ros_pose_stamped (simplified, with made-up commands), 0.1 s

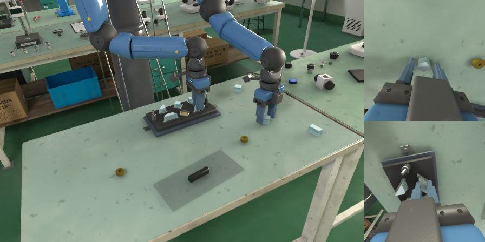R 338 34 53, 0 0 -100, 98 -20 0, 17. L 534 186 23, 0 0 -100, -4 -100 0, 49. Base. Camera 1024 -517 596, -68 46 -57, 60 79 -7
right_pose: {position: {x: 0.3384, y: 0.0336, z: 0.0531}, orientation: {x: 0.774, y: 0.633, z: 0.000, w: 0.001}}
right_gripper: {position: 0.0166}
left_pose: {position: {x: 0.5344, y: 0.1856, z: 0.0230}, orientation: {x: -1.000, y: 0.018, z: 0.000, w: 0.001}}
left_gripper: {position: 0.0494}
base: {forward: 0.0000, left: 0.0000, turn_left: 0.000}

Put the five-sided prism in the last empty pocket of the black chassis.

right_pose: {position: {x: 0.3385, y: 0.0336, z: 0.0528}, orientation: {x: 0.774, y: 0.633, z: 0.000, w: 0.001}}
right_gripper: {position: 0.0000}
left_pose: {position: {x: 0.5353, y: 0.1854, z: 0.0228}, orientation: {x: -1.000, y: 0.018, z: 0.000, w: 0.001}}
left_gripper: {position: 0.0094}
base: {forward: 0.0000, left: 0.0001, turn_left: 0.000}
